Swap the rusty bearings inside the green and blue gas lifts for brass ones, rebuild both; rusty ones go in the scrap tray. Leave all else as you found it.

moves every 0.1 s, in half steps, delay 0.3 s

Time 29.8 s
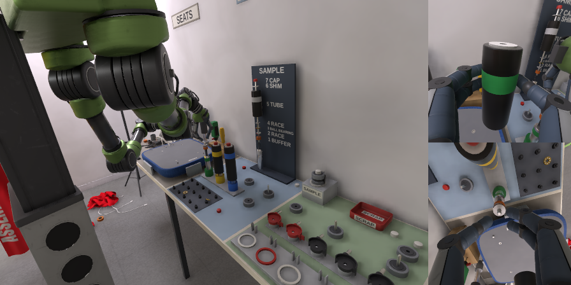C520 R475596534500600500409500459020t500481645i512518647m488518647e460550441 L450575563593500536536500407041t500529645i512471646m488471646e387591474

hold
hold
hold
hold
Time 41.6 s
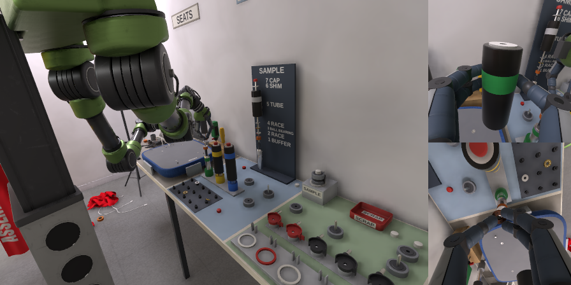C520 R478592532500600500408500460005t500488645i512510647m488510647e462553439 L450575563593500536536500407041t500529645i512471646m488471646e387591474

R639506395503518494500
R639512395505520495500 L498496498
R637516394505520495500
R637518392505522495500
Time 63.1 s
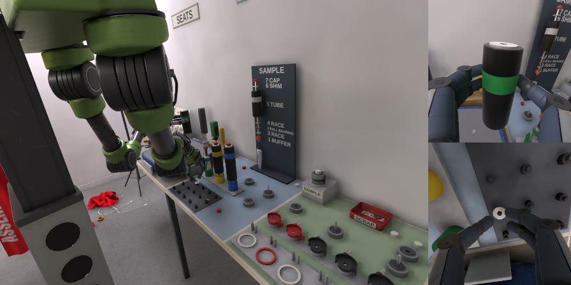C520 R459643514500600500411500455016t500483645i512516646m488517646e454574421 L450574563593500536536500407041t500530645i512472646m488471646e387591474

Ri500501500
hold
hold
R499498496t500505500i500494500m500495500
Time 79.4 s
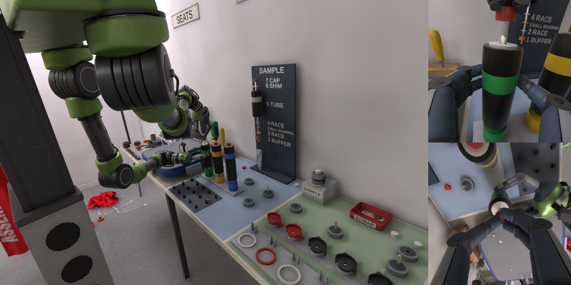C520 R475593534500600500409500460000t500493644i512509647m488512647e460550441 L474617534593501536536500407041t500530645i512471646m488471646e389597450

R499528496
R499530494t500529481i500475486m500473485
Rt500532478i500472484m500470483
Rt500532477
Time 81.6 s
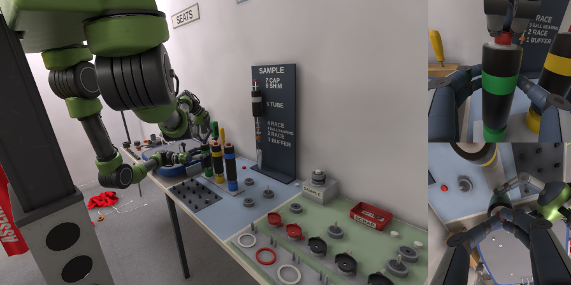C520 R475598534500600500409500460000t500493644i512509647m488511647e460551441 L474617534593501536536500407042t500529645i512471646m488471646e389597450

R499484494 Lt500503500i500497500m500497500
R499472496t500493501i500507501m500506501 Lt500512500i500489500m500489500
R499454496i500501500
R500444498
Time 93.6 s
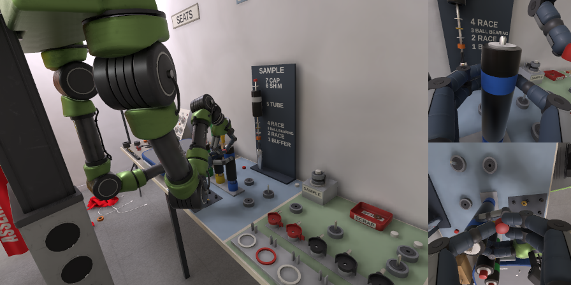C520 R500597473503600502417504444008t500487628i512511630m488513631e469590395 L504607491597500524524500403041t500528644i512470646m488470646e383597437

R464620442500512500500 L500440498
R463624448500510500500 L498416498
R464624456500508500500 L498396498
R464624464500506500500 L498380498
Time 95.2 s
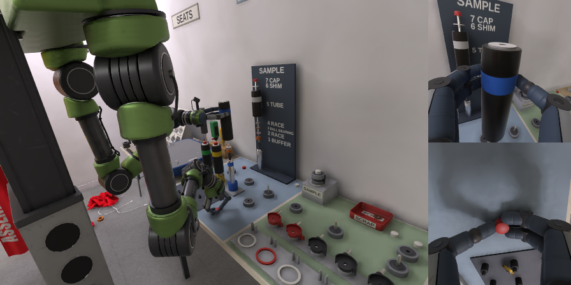C520 R486654454503600501411503455008t500487628i512511630m488513630e462597359 L505555491597501524524500403041t500528644i512470646m488470646e390597444

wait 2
Rt500507496i500494496m500491494
R498500498t500502499i500498499m500497498
Rt500499500i500501500m500501500
Rt500498500i500502500m500502500
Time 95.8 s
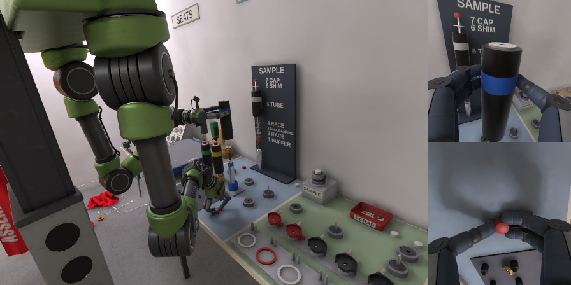C520 R486654454503600501411503455008t500487628i512511630m488513630e462597359 L505554491597500524524500403042t500528644i512470646m488470646e391597444

Rt500497500i500503500m500503500
Rt500496500i500504500m500504500
Rt500494500i500507500m500505500
hold
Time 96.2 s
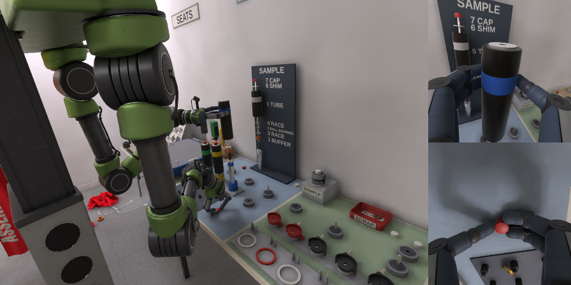C520 R486654454503600501411503455012t500485629i512513630m488515630e462597359 L505554491597500524524500403042t500528644i512470646m488470646e391597444

hold
Rt500500501
L496496499
R500496498 L486496511
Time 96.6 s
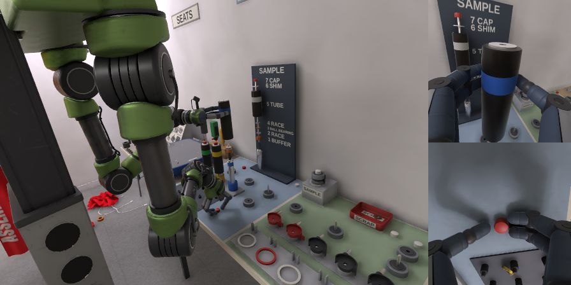C520 R486654454503600501411503455024t500479629i512519630m488520630e462597359 L505554491597500524524500403042t500528644i512470646m488470646e391597444

R500492498 L472496529
R500484498 L455496554
R498474500 L439496574
R498462500 L428498588
R498448500 L423498593
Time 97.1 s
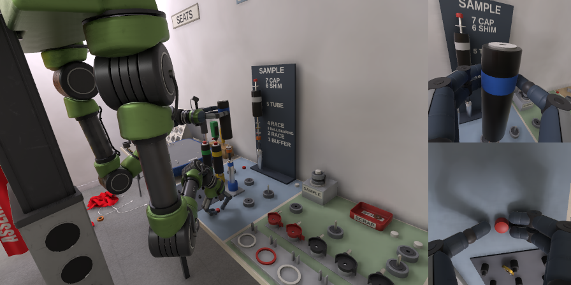C520 R486654454503600501411503455024t500479630i512520630m488520630e462597359 L504554492597500524524500403042t500528644i512470646m488470646e391597444

R501428504500498500500 L422496595
R506410511 L422496595
R512394523500496500500 L423496593
R518384534500494502500 L425496589
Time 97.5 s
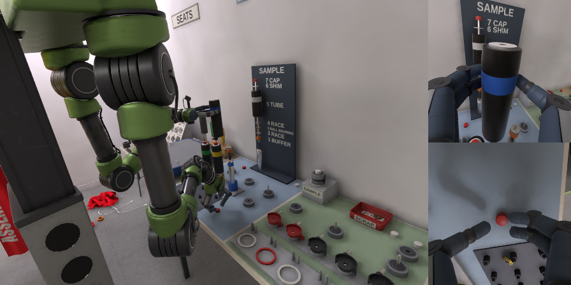C520 R486649454503600501411503455024t500479630i512520630m488520630e462597359 L493554505597500523523500403042t500528644i512470646m488470646e391597448

R524380545500492502500 L436496575
R526380552500490502500 L452496560
R530382555498488502500 L471498535
R532382557498488502500
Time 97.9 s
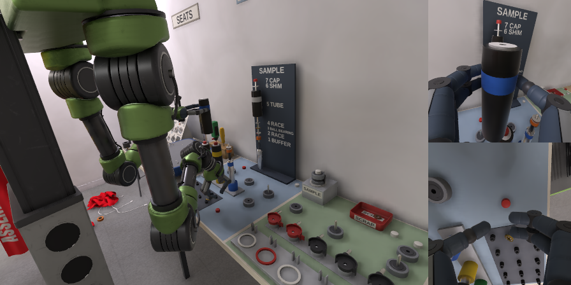C520 R488633457503600501411503454024t500479630i512520630m488520630e462597364 L480554521597500523523500403042t500528644i512470646m488470646e392596455

R535384560500488502500
R536386564500488502500
R536388566500488502500
R536390568500490502500 L499496496
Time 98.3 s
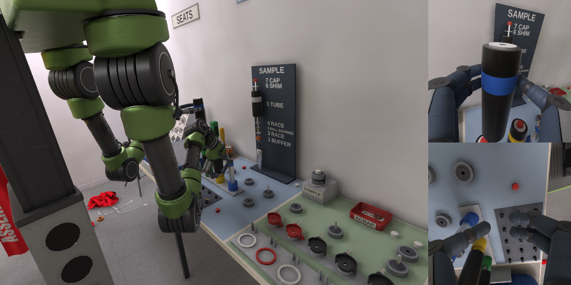C520 R492614466502600501414502448024t500479630i512520630m488520630e465595379 L474554529597500523523500403042t500528644i512470646m488470646e392595460

R538394568500492500500
R538398568500492500500
R535412562
R530432553
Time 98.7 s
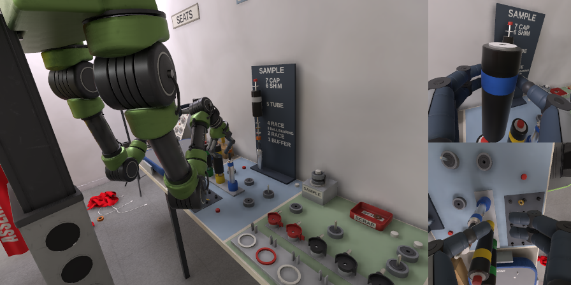C520 R497599476500600500417500444024t500479630i512520630m488520630e469589397 L474554529597500524524500403042t500528644i512470646m488470646e392595460

R519462536
R512488521
hold
hold
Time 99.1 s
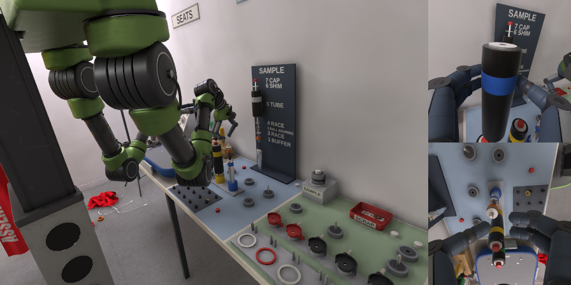C520 R503582488500600500420500440024t500479630i512520630m488520630e474580412 L474554529597500524524500403042t500528644i512470646m488470646e392595460

hold
hold
Rt500497503i500502503m500502503
Rt500486511i500513511m500513511
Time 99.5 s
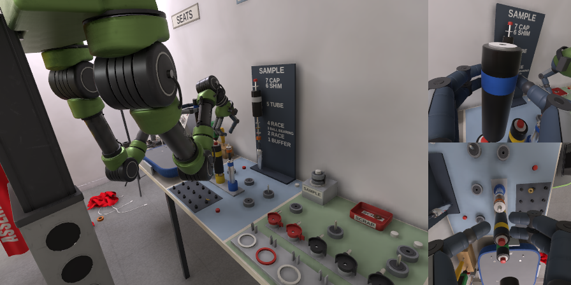C520 R505581491500600500420500440024t500479630i512520630m488520630e475578415 L474554529597500524524500403042t500528644i512470646m488470646e392595460

Rt500466517i500532517m500532517
Rt500455513i500541514m500541514
Rt500462504i500535505m500535505
Rt500479499i500521500m500520500
Rt500491498i500512498m500512498
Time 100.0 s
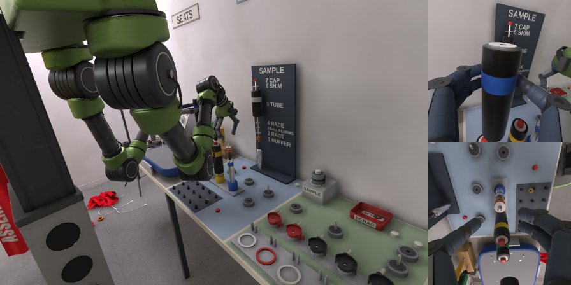C520 R505581491500600500420500440069t500456645i512542646m488542646e475578414 L474554529597500524524500403042t500528644i512470646m488470646e392595460

hold
hold
Rt500510500i500493500m500493500
Rt500522504i500479505m500479505
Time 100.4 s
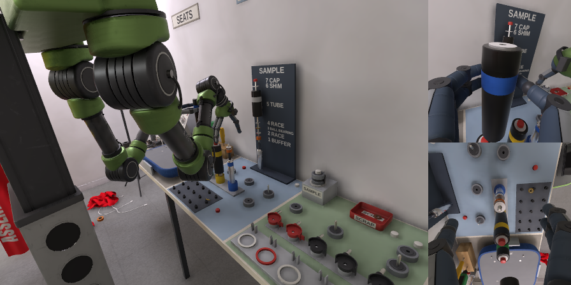C520 R505581491500600500420500440126t500426646i512572647m488572647e475578414 L474554529597500524524500403042t500528644i512470646m488470646e392595460

Rt500542505i500469506m500469506
Rt500542500i500469503m500469503
Rt500533496i500471500m500471500
Ri500479497m500479497
Ri500484496m500484496
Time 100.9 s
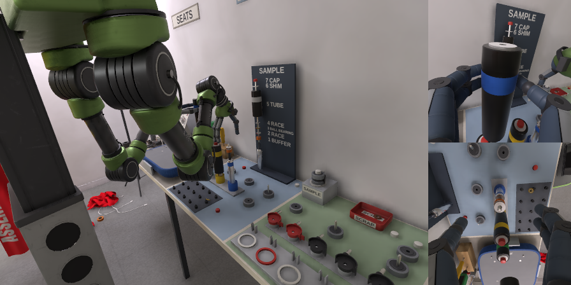C520 R505581491500600500420500440090t500448650i512555651m488555651e475578414 L474554529597500524524500403042t500528644i512470646m488470646e392595460

Ri500489496m500489496 Lt500465486m500535485
hold
hold
R499516496t500501500i500498499m500498499
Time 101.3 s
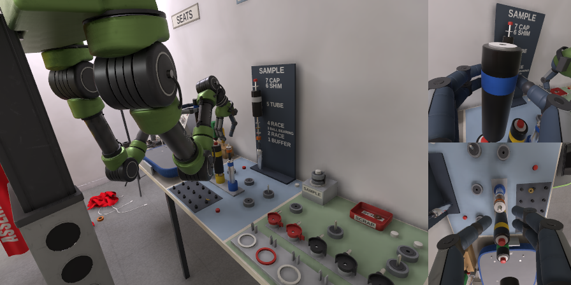C520 R505581491500600500420500440028t500480646i512525650m488525650e475578414 L474554529597500524524500403042t500528644i512470646m488470646e392595460

R499532496 Lt500463485i500533487
R499546494
R499550494
R501544496
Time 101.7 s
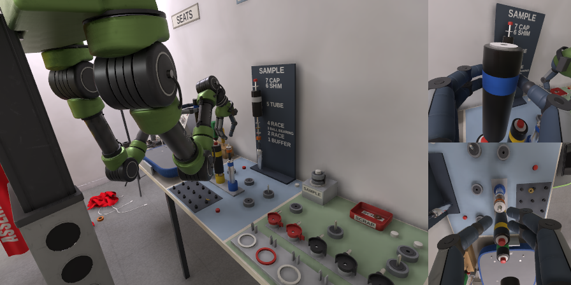C520 R505581491500600500420500440021t500481646i512518647m488518647e475579414 L474554529597500524524500403042t500530645i512471645m488471645e392595460

R499538496
R500524498
hold
hold
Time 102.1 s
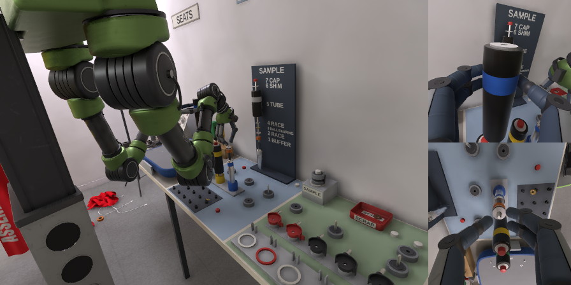C520 R505588491500600500420500440019t500481646i512518647m488518647e474581411 L474554529597500524524500403041t500530645i512471645m488471645e392595460

hold
R499498496
hold
Lt500462484m500533487
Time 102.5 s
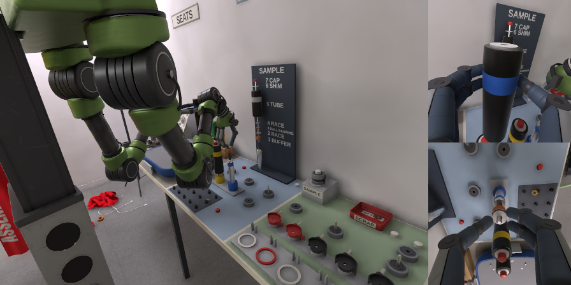C520 R505592491500600500420500440019t500481646i512518647m488518647e474582409 L474554529597500524524500403041t500530645i512471645m488471645e392595460

hold
hold
R499496496
hold
hold
R501498496
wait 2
Rt500505500i500495500m500495500
hold
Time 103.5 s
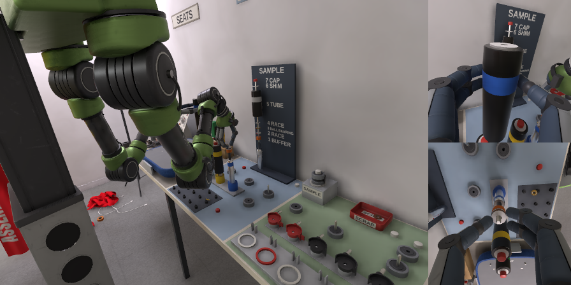C520 R505592491500600500420500440019t500481646i512518647m488518647e473582409 L474554529597500524524500403041t500530645i512471645m488471645e392595460

R500500498t500506500i500495500m500495500
Rt500506500i500495500m500495500
Rt500506500i500495500m500495500
Rt500506500i500495500m500499500
Rt500502499i500499499m500499499
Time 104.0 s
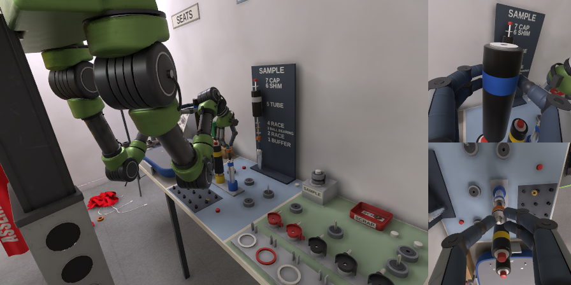C520 R505592491500600500420500440011t500485646i512514647m488514647e474582409 L474554529597500524524500403041t500530645i512471645m488471645e392595460

Rt500505497i500496498m500495498
Rt500509496i500493497m500492497
Rt500511494i500491496m500490496
Rt500511495
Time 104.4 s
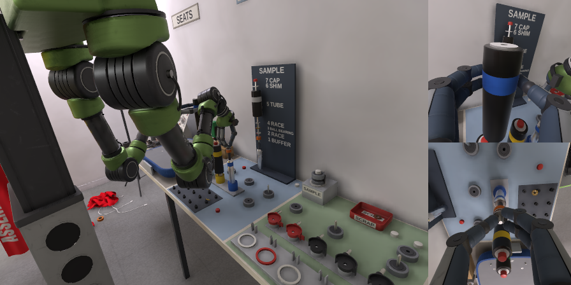C520 R505592491500600500420501440005t500490646i512511648m488512647e474582409 L474554529597500524524500403041t500530645i512471645m488471645e392595460

hold
R499498496
R499494496
R499488496
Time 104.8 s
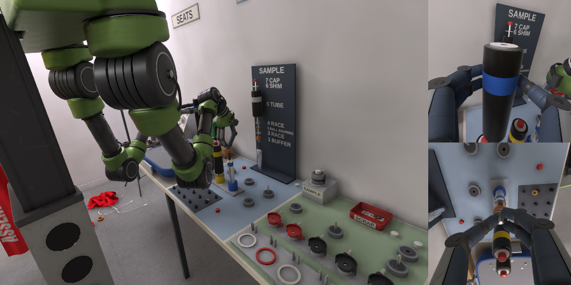C520 R505592491500600500420500440005t500490645i512511647m488512647e474582409 L474554529597500524524500403041t500530645i512471645m488471645e392595460

R501478496
R501466496
R501454496
R492452498
R477460502
R454488505500504500500
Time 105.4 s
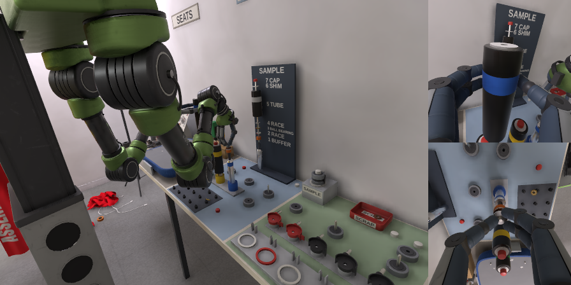C520 R505590491500600500420500440005t500490645i512511647m488512647e474582410 L474554529597500524524500403041t500530645i512471645m488471645e392595460

R431522511500506500500
R415558510500510500500
R409584509500514500500
R412600503500516500500
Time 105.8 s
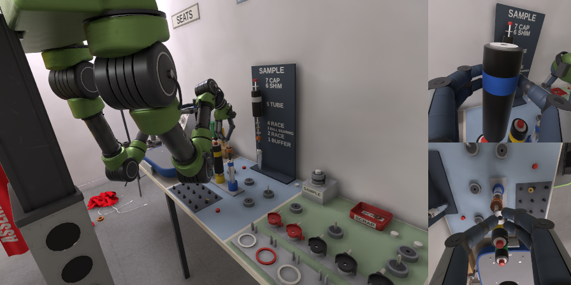C520 R502584492500600500420500441005t500490645i512511647m488512647e473580413 L474554529597500524524500403041t500530645i512471645m488471645e392595460

R418612500500518500500
R430620494500518500500
R441626490502518500500
R454626483502516500500
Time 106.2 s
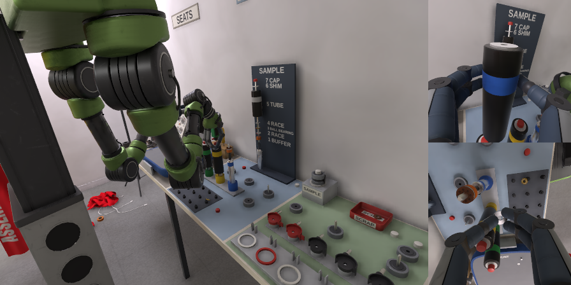C520 R490593493501600500416500445005t500490645i512511647m488512647e466583410 L474554529597500524524500403041t500530645i512471645m488471645e392595460

R465628479502512500500
R478614477500508500500
R487594481
R494562487
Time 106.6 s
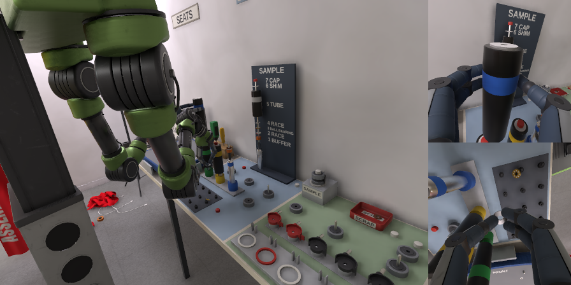C520 R478615493501600500411500455005t500490645i512511647m488512647e462587403 L474554529597500524524500403041t500530645i512471645m488471645e392595460

R500534492
hold
hold
hold
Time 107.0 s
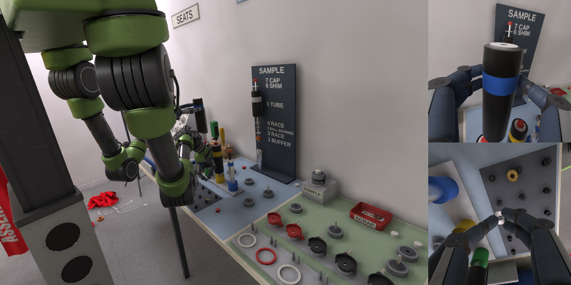C520 R475631490501600499409500458005t500490645i512511647m488512647e461589397 L474554529597500524524500403041t500530645i512471645m488471645e392595460

hold
R500518498
R500538500
R502554498
R502556498
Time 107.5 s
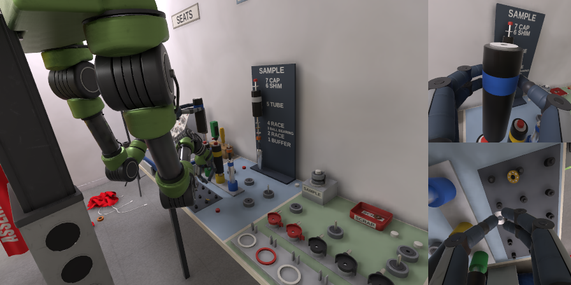C520 R475633490500600500409500458005t500490645i512511647m488512647e461590397 L474554529597500524524500403041t500530645i512471645m488471645e392595460

R502550498
R500540498
hold
R498510498502500500500
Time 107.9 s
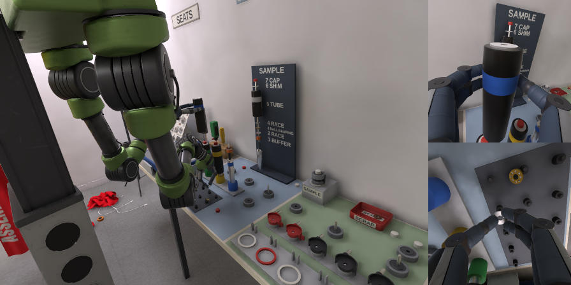C520 R476639490500600499409500458005t500490645i512511647m488512647e461590396 L474554529597500524524500403041t500530645i512471645m488471645e392595460

R499502496
hold
hold
R500498498
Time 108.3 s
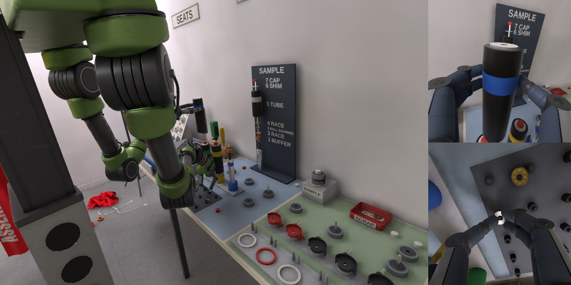C520 R476646490500600500409500458005t500490645i512511647m488512647e461590396 L474554529597500524524500403041t500530645i512471645m488471645e392595460

hold
hold
R502498500
hold
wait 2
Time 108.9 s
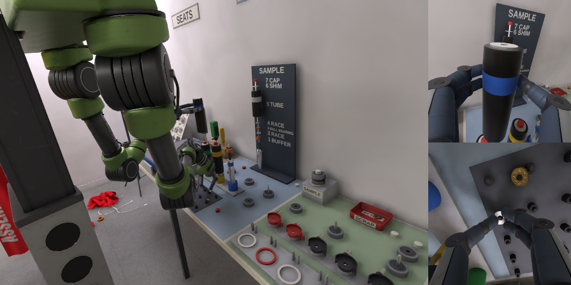C520 R476646490500600500409500458005t500490645i512511647m488512647e461590396 L474554529597500524524500403041t500530645i512471645m488471645e392595460

R500500498
Rt500506497i500495498m500494498 Lt500462483i500532488m500532488
Rt500496499i500503499m500502499
Rt500490500i500508499m500507499
R500494498t500489501i500509500m500508500
R498490498
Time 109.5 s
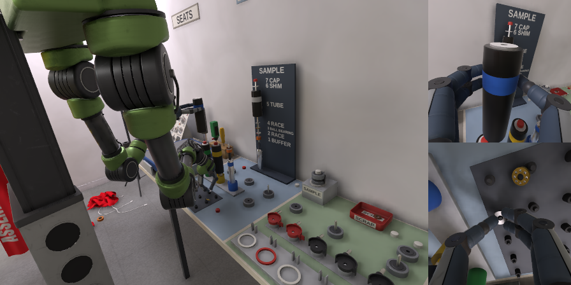C520 R476646490500600500409500458005t500490645i512511647m488512647e461590396 L474554529597500524524500403041t500530645i512471645m488471645e392595460

R498482498
R499474496t500499500i500501500m500501500
R499460496
R500446498
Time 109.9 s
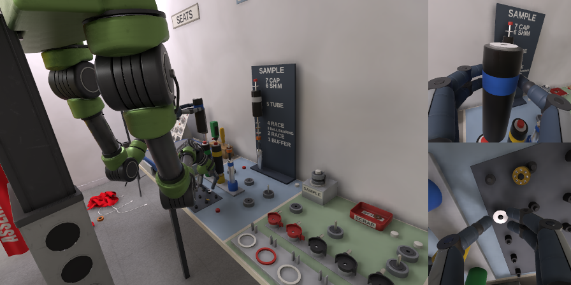C520 R476646491500600500409500458022t500480646i512519646m488519647e461590396 L474554529597500524524500403041t500530645i512471645m488471645e392595460

R502422502
R502398509500496500500
R510376512500492500500
R520364514500488500500
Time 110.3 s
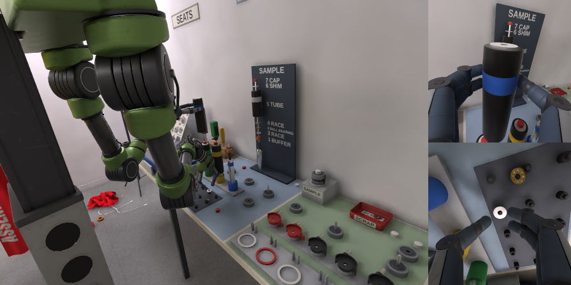C520 R476640490500600500409500458024t500479646i512520646m488520647e461590396 L474554529597500524524500403041t500530645i512471645m488471645e392595460

R532358512500486500500
R545358509498484500500
R558362503498482500500
R570366497498482500500
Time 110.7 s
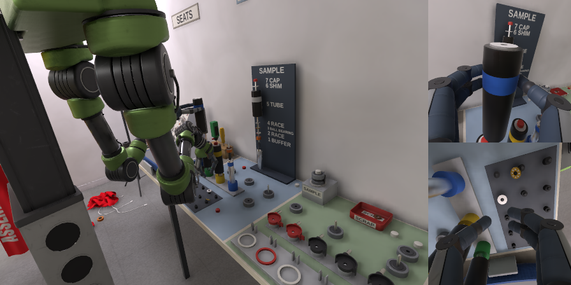C520 R477623493500600500411500455024t500479646i512520646m488520647e462588400 L474554529597500524524500403041t500530645i512471645m488471645e392595460

R581374491500482500500
R590382487500484500500
R593398484
R585420482500494500500
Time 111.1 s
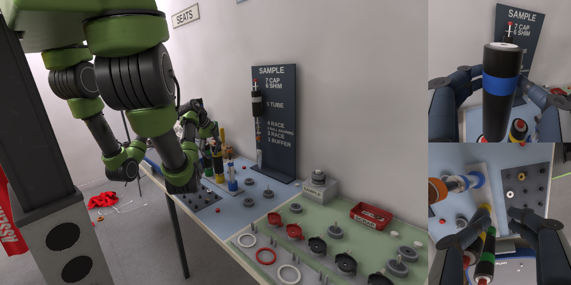C520 R486600494500600500415500447024t500479646i512520646m488520647e465584408 L474554529597500524524500403041t500530645i512471645m488471645e392595460

R564454484
R541482488500498500500
hold
hold
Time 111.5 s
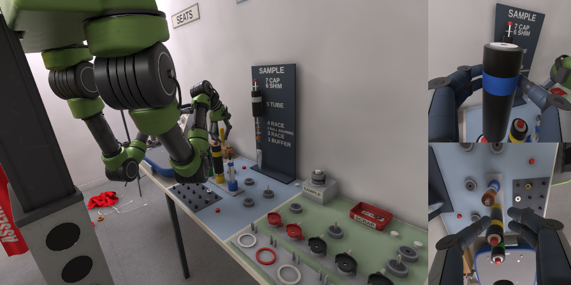C520 R500583492500600500419500441024t500479646i512520646m488520647e472579414 L474554529597500524524500403041t500530645i512471645m488471645e392595460

hold
hold
hold
hold
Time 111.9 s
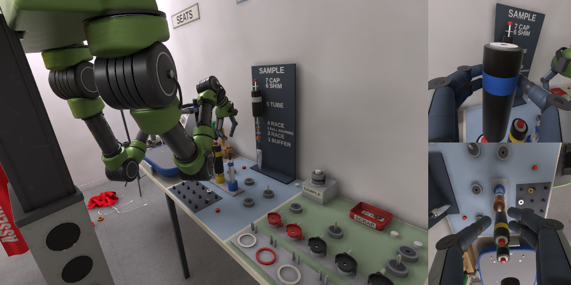C520 R505581491500600500420500440024t500479646i512520646m488520647e475578414 L474554529597500524524500403041t500530645i512471645m488471645e392595460

R499500496
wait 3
R501514496t500502500i500498500m500498500
R501532496t500504499m500498499
R503546496t500502500i500498500m500498500
R501550496t500504499i500497499m500497499
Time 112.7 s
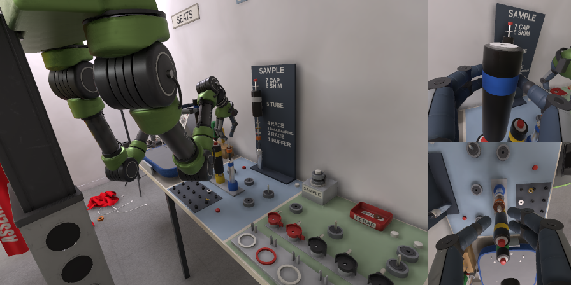C520 R505582491500600500420500440024t500479646i512520646m488520647e475579414 L474554529597500524524500403041t500530645i512471645m488471645e392595460

R501544496t500500501i500499500m500499500
R499538496t500499500
R501524496
hold
